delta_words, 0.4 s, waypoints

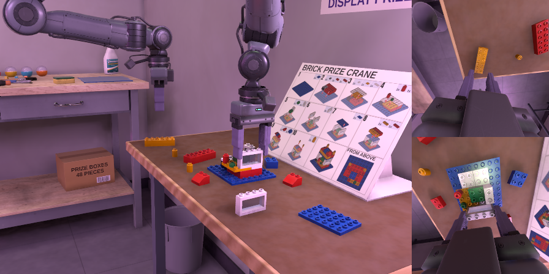R 111 262 874, 0 100 0, 89 0 45, 63. L -144 206 1171, 0 100 0, 15 0 -99, 30. Base. Camera 332, 0 25 97, 100 -1 0

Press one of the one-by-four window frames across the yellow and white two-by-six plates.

R right 0 open 15 L right 0 B500500500
